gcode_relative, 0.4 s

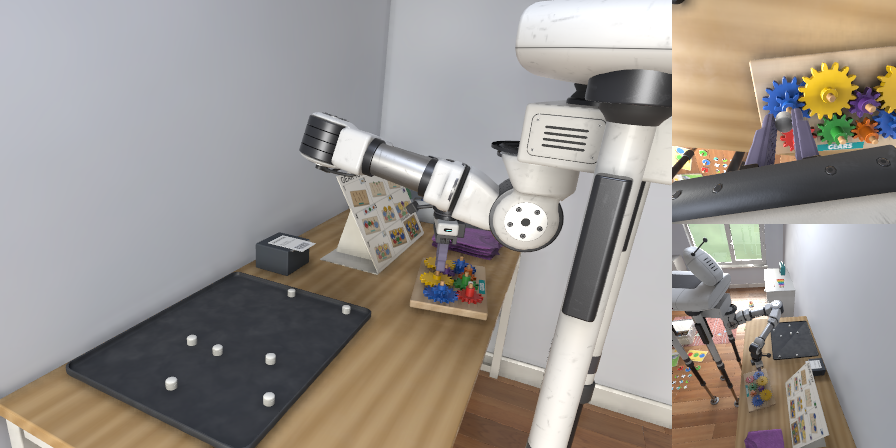R 470 -249 110, 0 1 -100, 48 -87 -1, 19. Base. Camera 59 761 553, 56 -77 -32, -80 -60 5

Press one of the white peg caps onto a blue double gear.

G91 G1 X-4.9 Y-6.1 Z-18.0 A0.0 B0.0 C0.0 S0.0
